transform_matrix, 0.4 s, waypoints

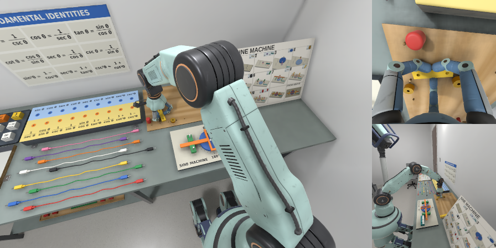R 529 218 7, 0 0 -100, 91 -42 0, 17, tips 0 -14 130, 8 0 132, -24 13 133. Base. Camera 45 193 635, 53 -13 -84, -24 -97 0
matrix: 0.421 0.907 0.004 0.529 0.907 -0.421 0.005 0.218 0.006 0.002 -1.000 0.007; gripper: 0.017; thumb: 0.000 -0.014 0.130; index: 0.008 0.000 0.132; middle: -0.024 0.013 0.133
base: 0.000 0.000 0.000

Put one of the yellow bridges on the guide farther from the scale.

matrix: 0.429 0.903 0.005 0.518 0.903 -0.429 0.005 0.212 0.007 0.002 -1.000 0.035; gripper: 0.001; thumb: 0.000 -0.013 0.131; index: 0.001 0.002 0.129; middle: -0.016 0.009 0.128
